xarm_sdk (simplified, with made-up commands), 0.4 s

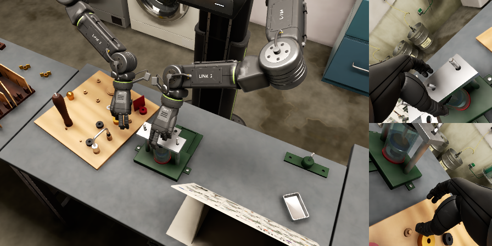R 438 -127 72, 0 0 -100, 94 34 0, 50, tips 13 8 104, 20 70 105, 5 70 105, -8 34 56, -18 33 50. L 488 39 148, 0 1 -100, -100 1 0, 68, tips 13 1 105, 20 -79 106, 6 -79 105, -8 -34 53, -19 -33 47. Base. Camera 964 340 985, -53 -25 -81, -45 89 2
right.set_servo_cartesian([437.6, -127.1, 72.2, -180.0, 0.2, 109.7])
right.set_gripper_position(525)
right.move_thumb(12.9, 8.0, 104.4)
right.move_index(20.0, 70.3, 105.4)
right.move_middle(5.4, 70.5, 105.0)
right.move_ring(-8.3, 33.7, 55.9)
right.move_little(-18.0, 32.9, 50.2)
left.set_servo_cartesian([487.8, 38.5, 147.6, -179.9, 0.8, -90.4])
left.set_gripper_position(714)
left.move_thumb(13.0, 1.3, 104.8)
left.move_index(20.3, -78.8, 105.8)
left.move_middle(5.6, -79.3, 105.5)
left.move_ring(-8.5, -33.9, 52.9)
left.move_little(-18.5, -32.9, 47.1)
base.move(0.0, 0.0, 0.0)

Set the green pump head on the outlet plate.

right.set_servo_cartesian([437.6, -127.5, 72.2, -179.9, 0.2, 109.7])
right.set_gripper_position(530)
right.move_thumb(13.0, 7.7, 104.4)
right.move_index(19.9, 70.1, 105.4)
right.move_middle(5.4, 71.1, 105.0)
right.move_ring(-8.4, 33.7, 55.9)
right.move_little(-17.9, 32.9, 50.3)
left.set_servo_cartesian([480.6, 87.4, 195.1, -180.0, 0.9, -101.0])
left.set_gripper_position(563)
left.move_thumb(13.0, -7.7, 104.8)
left.move_index(20.2, -74.8, 105.8)
left.move_middle(5.5, -73.2, 105.5)
left.move_ring(-8.5, -33.9, 55.9)
left.move_little(-17.5, -32.9, 50.1)
